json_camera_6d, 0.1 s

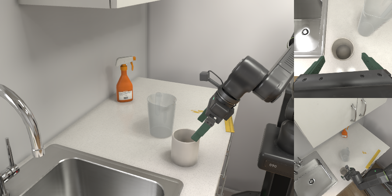R 164 91 819, -49 71 51, 33 -39 86, 110. Camera 558, 0 -91 -42
{"arm": {"position": [0.164, 0.091, 0.819], "rotation": [-0.810, -0.585, 0.040, 0.327, -0.393, 0.859], "gripper": 0.110}}

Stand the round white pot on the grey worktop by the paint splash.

{"arm": {"position": [0.161, 0.096, 0.823], "rotation": [-0.810, -0.585, 0.040, 0.327, -0.393, 0.859], "gripper": 0.110}}
